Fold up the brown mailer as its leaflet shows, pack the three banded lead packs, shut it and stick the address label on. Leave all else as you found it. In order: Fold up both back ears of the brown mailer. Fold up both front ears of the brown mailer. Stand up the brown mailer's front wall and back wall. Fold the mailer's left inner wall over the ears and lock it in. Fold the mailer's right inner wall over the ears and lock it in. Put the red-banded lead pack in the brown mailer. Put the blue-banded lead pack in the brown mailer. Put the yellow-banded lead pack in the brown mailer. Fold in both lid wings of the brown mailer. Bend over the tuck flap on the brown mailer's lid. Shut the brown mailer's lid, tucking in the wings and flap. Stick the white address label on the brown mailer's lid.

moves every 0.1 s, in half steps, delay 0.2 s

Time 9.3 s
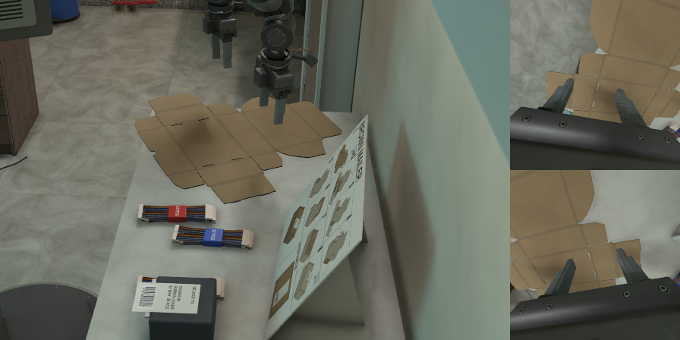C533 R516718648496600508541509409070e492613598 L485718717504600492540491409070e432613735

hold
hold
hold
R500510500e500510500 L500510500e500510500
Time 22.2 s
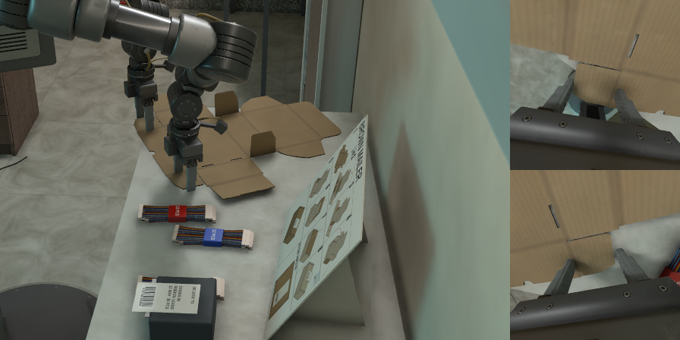C533 R466752627498600505542505409071e491648578 L435752693503600494542493409070e419649748

R494494513500500500500 L504492495503500501500
R494484513496500498500 L503482494506500503500
R495476512494500497500 L505474488509500504500
R494470513491500496500 L507472484509500504500
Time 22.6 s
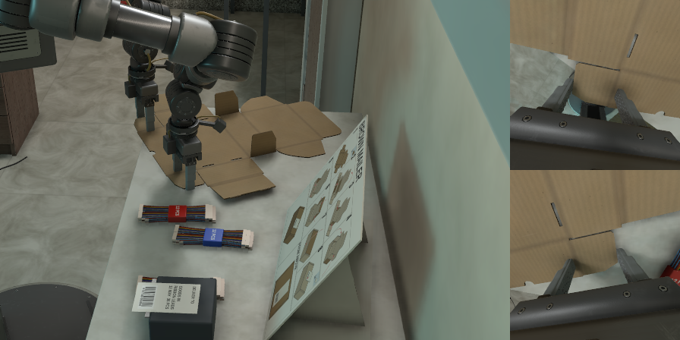C533 R465752628499600503542503409072e491648581 L435752693501600496542496409071e420649746

R491470517490500494500 L508470482512500505500
R493472516493500495473 L507472484509500504473
R506490490510500506500 L494490510490500494500
R518514459532500516500 L481514539469500486500
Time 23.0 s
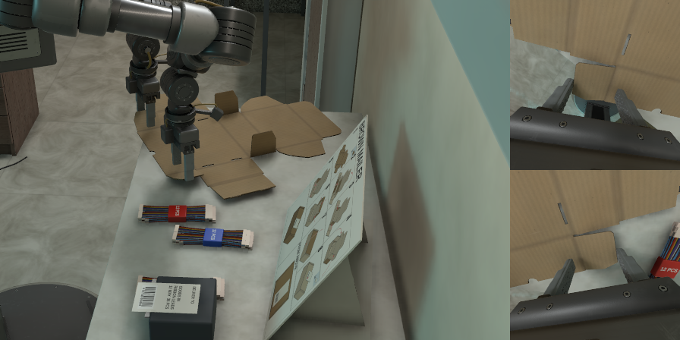C533 R464747629503600494542494409072e491645589 L436746692497600506542506409071e426645740

R518530459544500521500 L480530542456500479500
R510530478541500518500 L490530522458500480500
R498518504530500513500 L501518497470500485500
R490504519521500509491 L509504483481500490491
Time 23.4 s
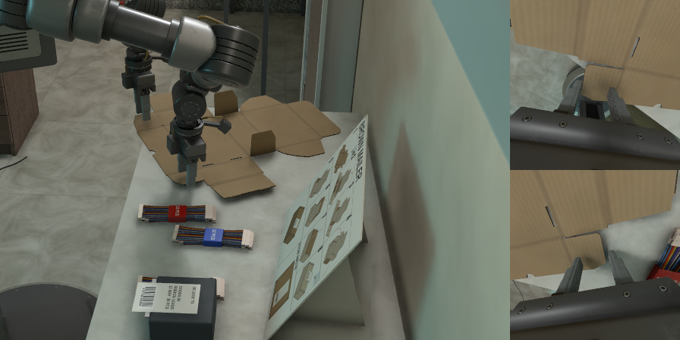C533 R467749624493599513542515410044e492646570 L433749697506599486542485410044e414647754

R492488518516500507500e497498474 L511488482484500493500
R496476514518500508500e498488464 L508476486482500492500
R491458521521500509500 L510458478478500490500
R482446533520500511500 L515446466478500490500
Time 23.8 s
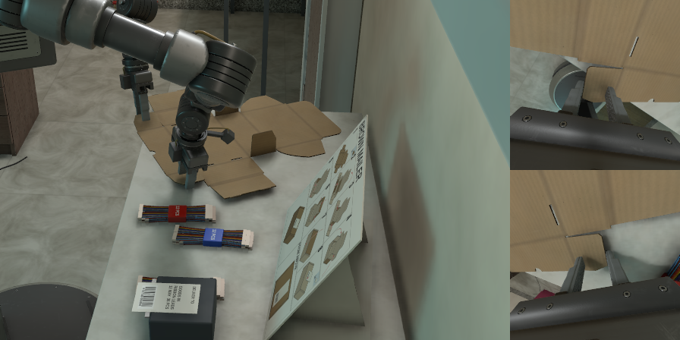C533 R467750625488596526540529413037e490649557 L434750697512596474541471413037e403651763

R478446543514500508500 L519446457484500493500e505480504
R476456551509500504500 L523456452491500496500
R475474553 L526474446497500499500
R475490556498500501500 L526490446503500501500
